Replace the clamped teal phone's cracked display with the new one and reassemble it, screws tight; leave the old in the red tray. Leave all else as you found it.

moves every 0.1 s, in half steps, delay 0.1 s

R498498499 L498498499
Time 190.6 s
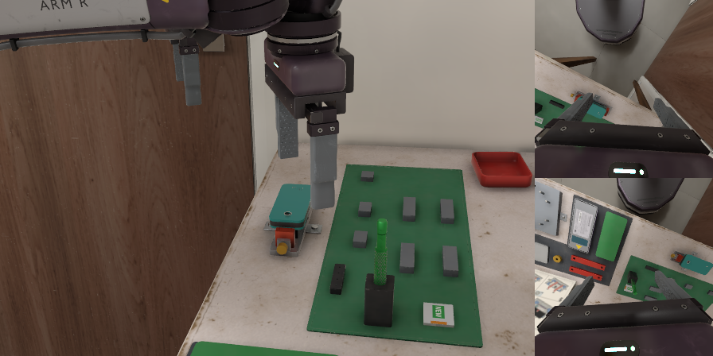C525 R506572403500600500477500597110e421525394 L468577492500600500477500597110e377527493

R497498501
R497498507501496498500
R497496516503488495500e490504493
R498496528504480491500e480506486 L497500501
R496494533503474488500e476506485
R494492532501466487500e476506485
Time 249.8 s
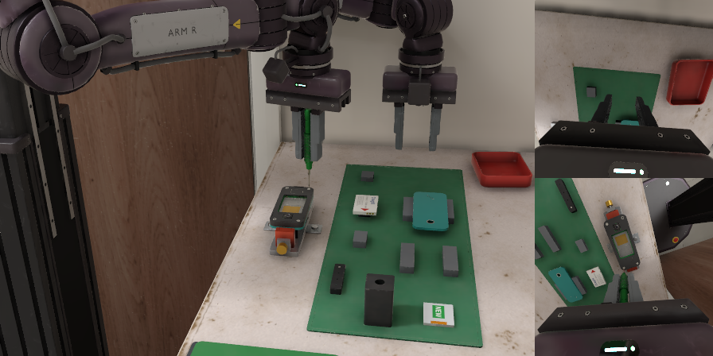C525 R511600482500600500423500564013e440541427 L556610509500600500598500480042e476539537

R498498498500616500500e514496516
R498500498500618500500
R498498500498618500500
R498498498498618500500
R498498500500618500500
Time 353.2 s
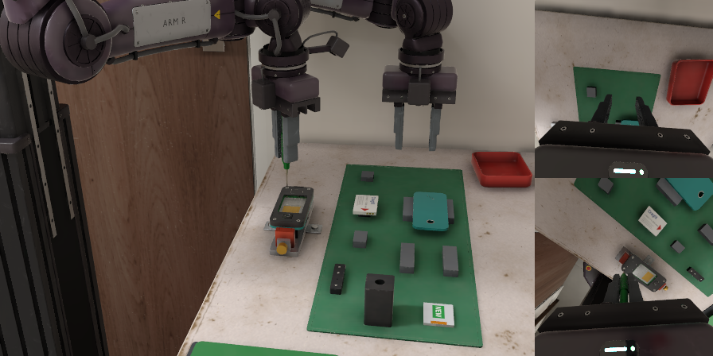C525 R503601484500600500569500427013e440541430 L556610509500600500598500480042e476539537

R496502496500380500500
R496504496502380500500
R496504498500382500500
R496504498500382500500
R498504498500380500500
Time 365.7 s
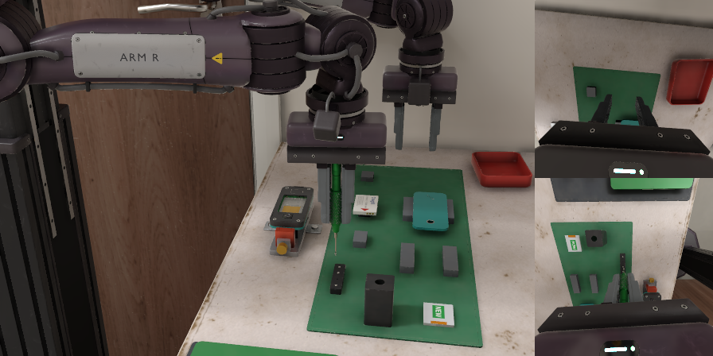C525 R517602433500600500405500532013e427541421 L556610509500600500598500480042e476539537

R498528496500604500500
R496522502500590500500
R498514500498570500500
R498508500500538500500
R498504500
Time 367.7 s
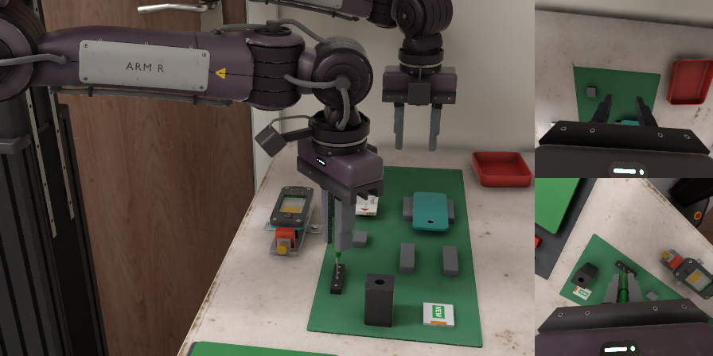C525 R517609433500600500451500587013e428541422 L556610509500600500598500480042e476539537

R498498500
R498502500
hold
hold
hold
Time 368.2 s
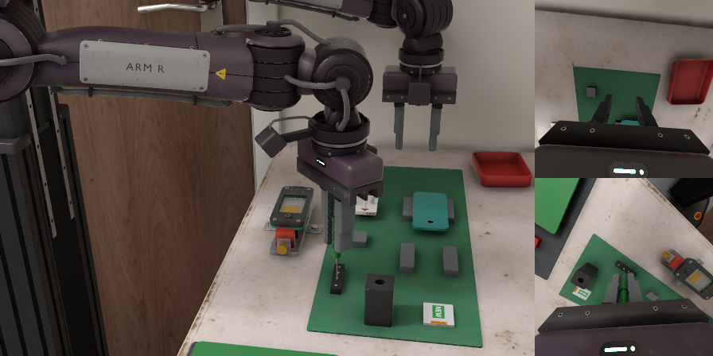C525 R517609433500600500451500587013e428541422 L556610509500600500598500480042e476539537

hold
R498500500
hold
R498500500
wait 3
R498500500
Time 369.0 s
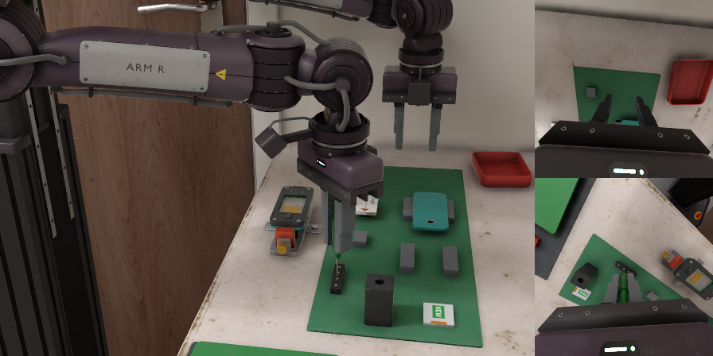C525 R517609433500600500451500587013e428541423 L556610509500600500598500480042e476539537

R496500500
R494498500
R492498500
R490498500
hold
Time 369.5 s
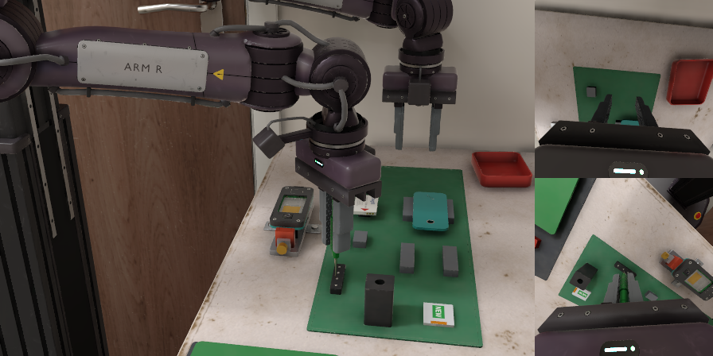C525 R516609433500600500451500587013e427541422 L556610509500600500598500480042e476539537

hold
hold
R498476500498482498500 L494490496
R494454500500460498500 L484482490
R466452492500440500500 L460484472
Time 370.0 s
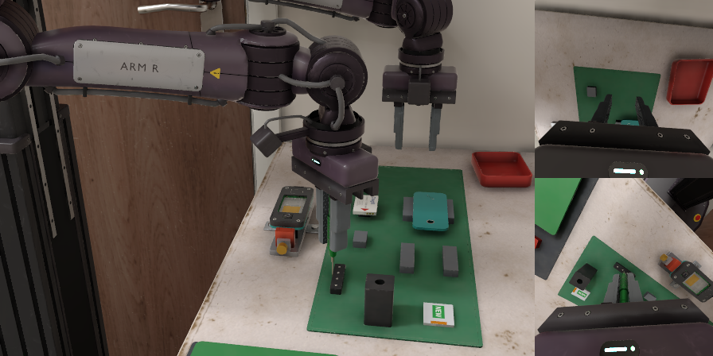C525 R516605433501600499442501582013e425541421 L555608509500600500598500480042e474540536

R436462486500428502500 L434492452500500500520
R424478484500422500500 L414494438
R428492484500424500500 L404496430
R444500488500436500500 L400500426
R462500492500452500500 L402502426
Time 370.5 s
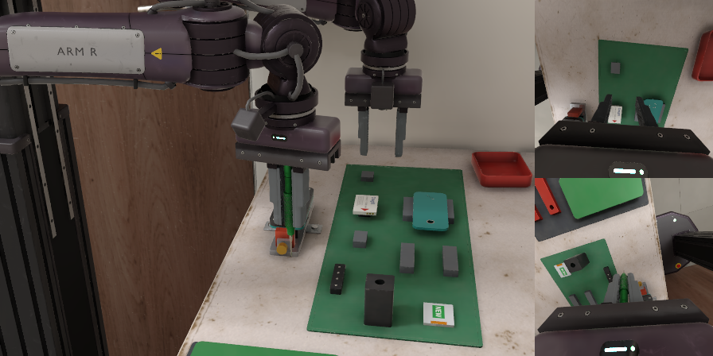C525 R499599430500600500404500527013e409536420 L534606493500600500598500480051e459541537

R480500498500472500500 L404500428
L406500432
L414502440
L430504450
L452510466
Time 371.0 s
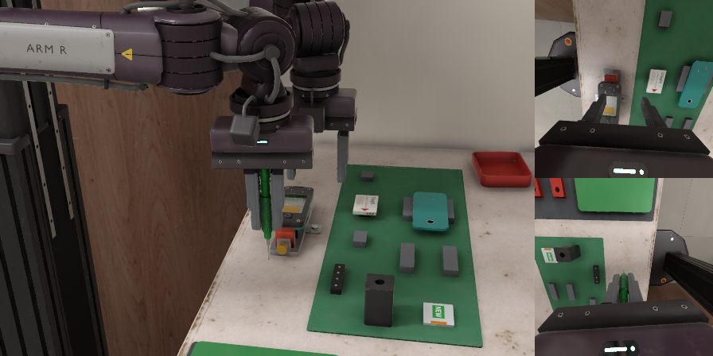C525 R496599429500600500400500510013e406536420 L509607475500600501598500480062e454541542

L474516482
L488512492
hold
hold
hold
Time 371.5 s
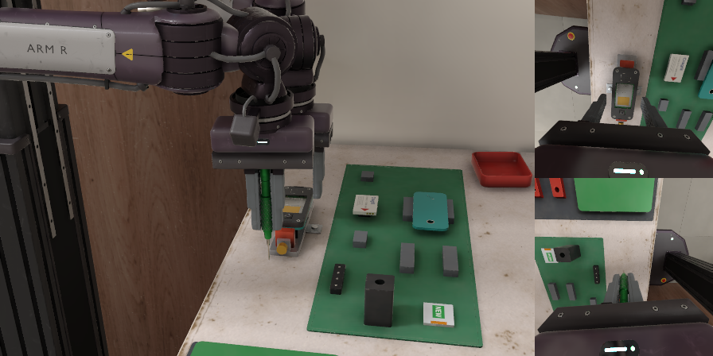C525 R496599429500600500401500510013e406536420 L504610471500600500598500480062e455540543

hold
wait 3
L498512500
L498524500
L500524502
L500516502500500500479
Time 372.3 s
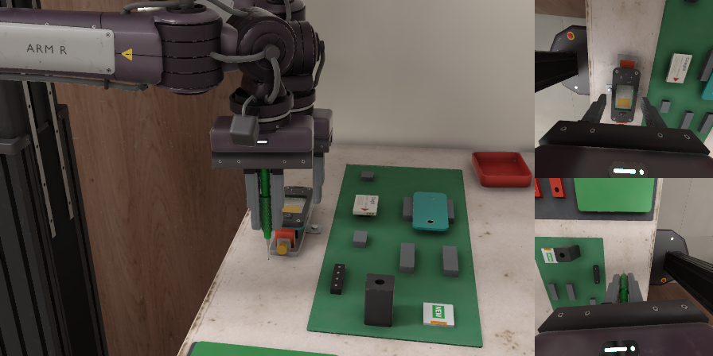C525 R496599429500600500401500510013e406536420 L504613471500600500598500480062e458540543

hold
hold
hold
L498500500
hold
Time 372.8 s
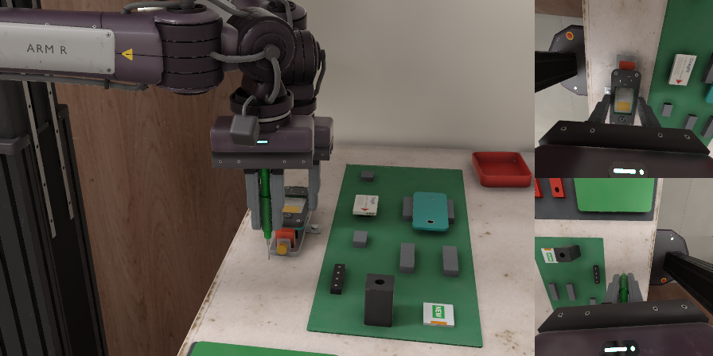C525 R496599429501600500401500510013e406536420 L504615471500600500598500480047e458540544

hold
L498500500500500498492
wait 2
L498492500
L500482500
L508468506
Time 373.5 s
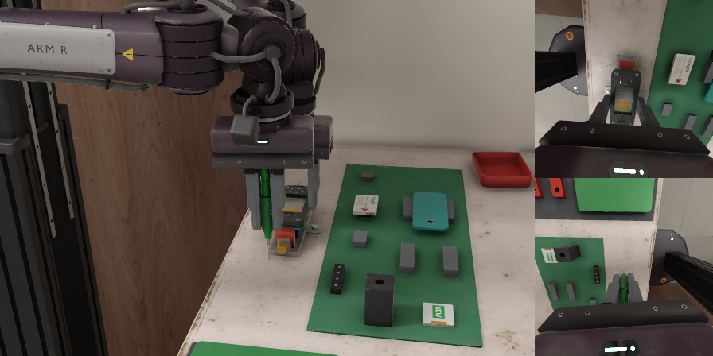C525 R496599429500600500401500510013e406536420 L504613471500600500598500480047e457540544

L522462518
L554470542
L582486562
L598494572
L602498576
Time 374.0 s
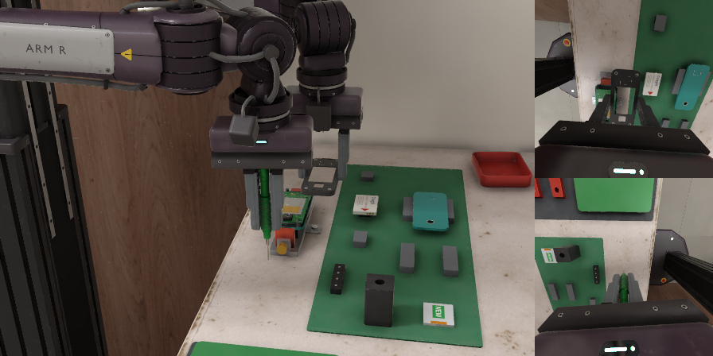C525 R496599429501600500401500510013e406536420 L522607483500600500598500480047e455541539

L602500576500500500500
L602500574
L596504570
L586514564
L560536546
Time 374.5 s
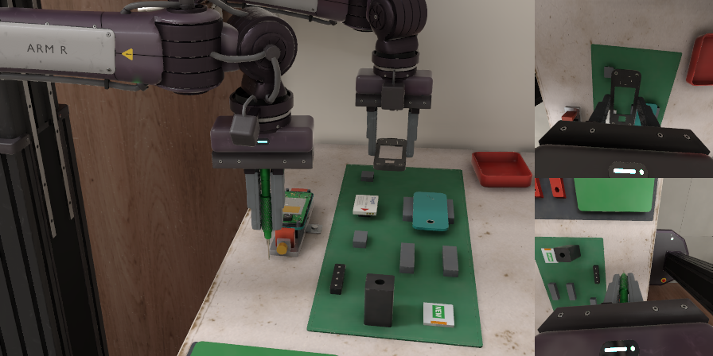C525 R496599429500600500401500510013e406536420 L549609503499600500598501480047e471540536

L532556526
L510556510
L500544504
L498528500
L498514500
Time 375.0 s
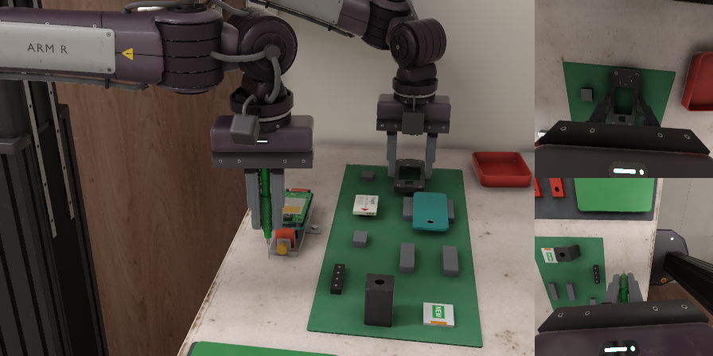C525 R496599429500600500401500510013e406535420 L553622506500600500598500480047e478538541

L498504500
hold
hold
L498500500500500500515
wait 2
L500498500
hold
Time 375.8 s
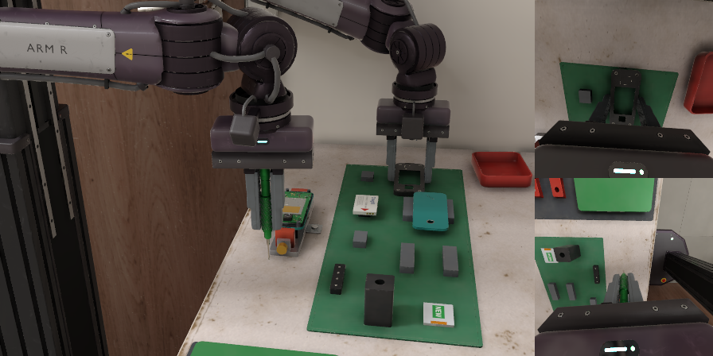C525 R496599429500600500401500510013e406536420 L553622506500600500598500480061e479538541

L500496500
L498484500
L494466498
L484438488
L468420474500500500491
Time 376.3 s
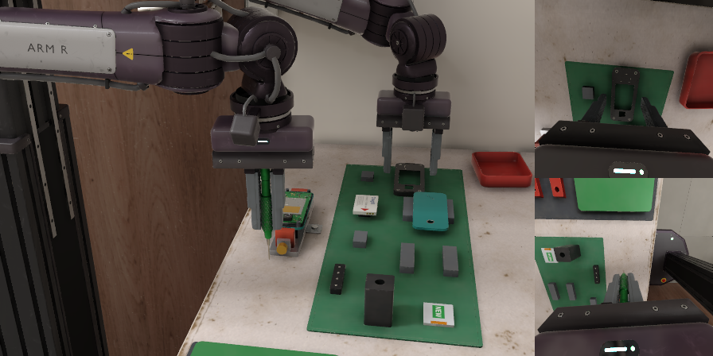C525 R496599429500600500401500510013e406536420 L552615505500600500598500480062e475539539

L436440450
L406474428
L392494414
L390498412
L390500414
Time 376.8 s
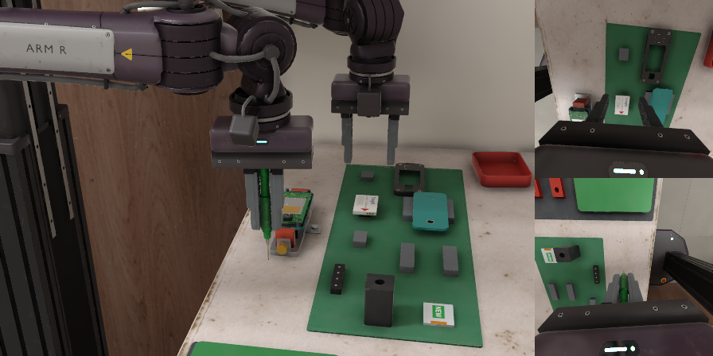C525 R496599429500600500401500510013e406536420 L528607486500600500598500480053e459541537

L394500418
L404502426
L420504436
L444512456
L468520476
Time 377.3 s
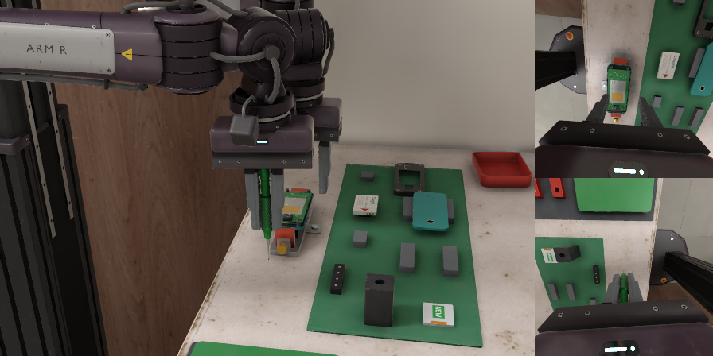C525 R496599429501600500401501510013e406536420 L505608468500600501598500480053e457541540

L486516492
hold
hold
hold
L498512500
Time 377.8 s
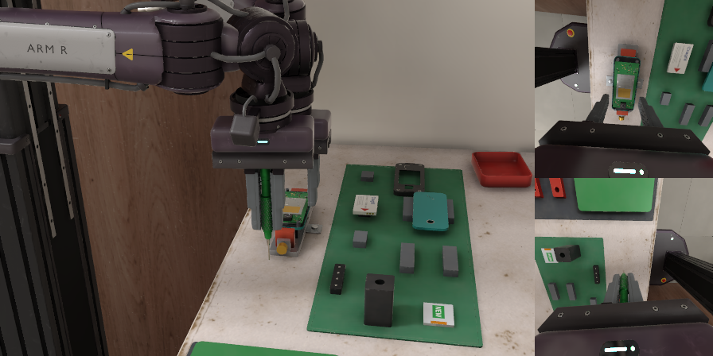C525 R496599429500600500401500510013e406536420 L503610466500600500598500480053e458541541

L498524500
L500522500
L500514500500500500485
L498508500
L498502502
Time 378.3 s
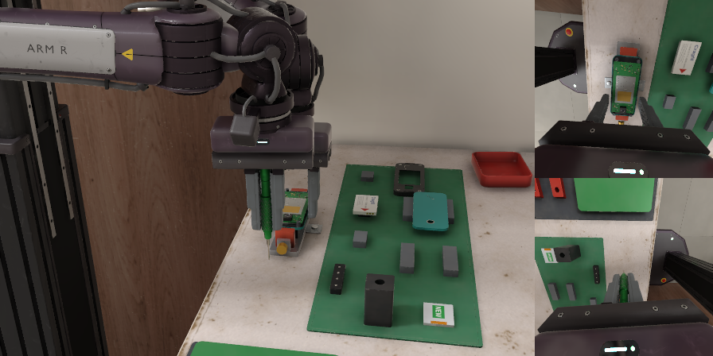C525 R496599429500600500401500510013e406536420 L503615466500600500598500480050e461541541

hold
hold
hold
L500492500500500500496
L500484500
L504470498
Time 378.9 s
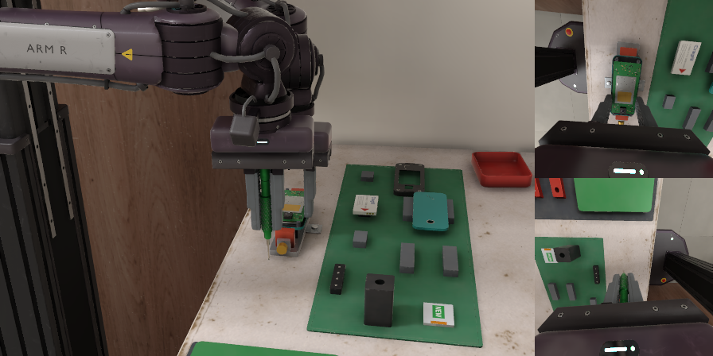C525 R496599429500600500401500510013e406536420 L504614466500600500598500480042e460541541

L514462492
L544468476
L574480458
L588498452
L582514456
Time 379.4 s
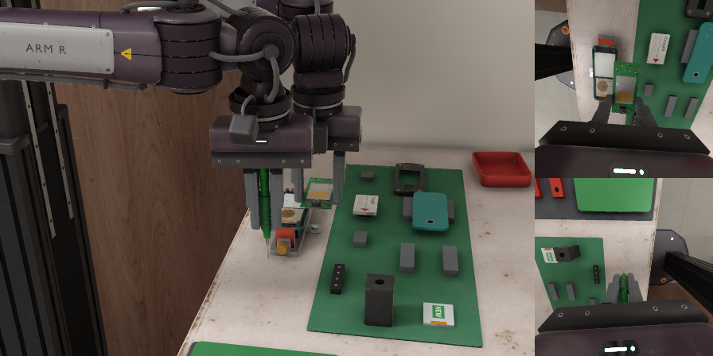C525 R496599429501600500401501510013e406536420 L518608458499600501598501480042e467541528

L556534470
L528550486
L508548496
L500538502498500498500
L498526502
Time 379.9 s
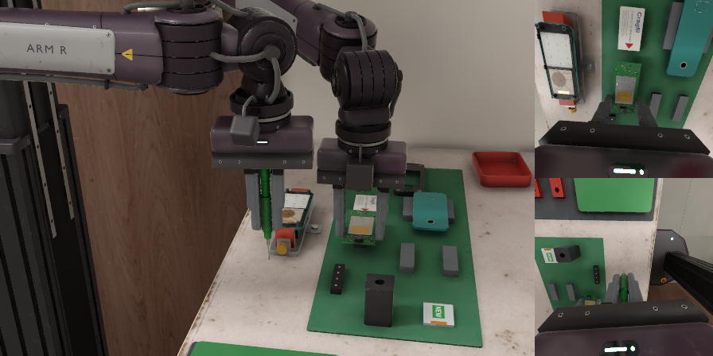C525 R496599429501600500401501510013e406535420 L526619453500600500598500480042e478538523

L498514502
L500504500
hold
L498500502
hold
L498500502500500500512
hold
L498498500
hold
L500498500
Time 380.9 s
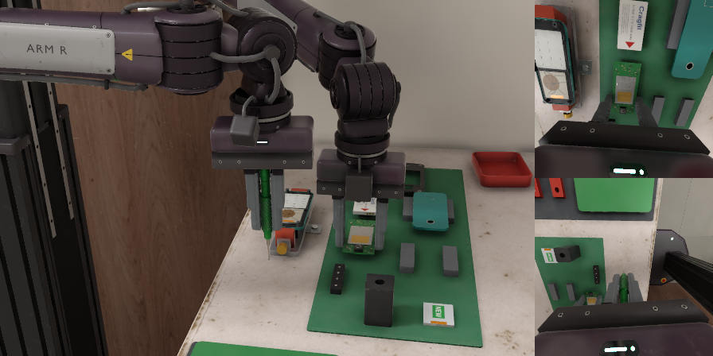C525 R496599429500600500401500510013e406536420 L526621453500600500598500480042e478538523

hold
L500496500
L498486500
L496472502
L490450506
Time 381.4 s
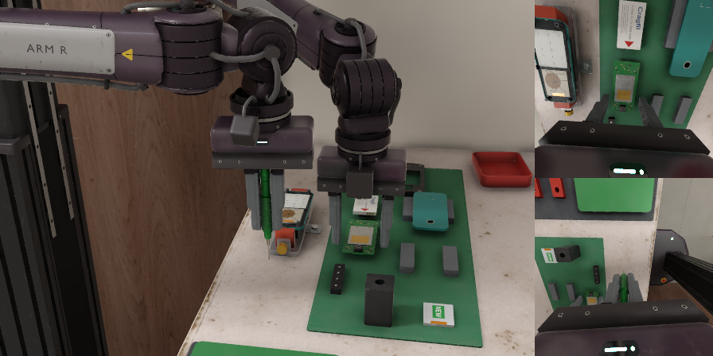C525 R496599429500600500401500510013e406536420 L527618453500600500598500480054e477538523

L476434512500500500489
L444446530
L414470546
L408490548
L422502540
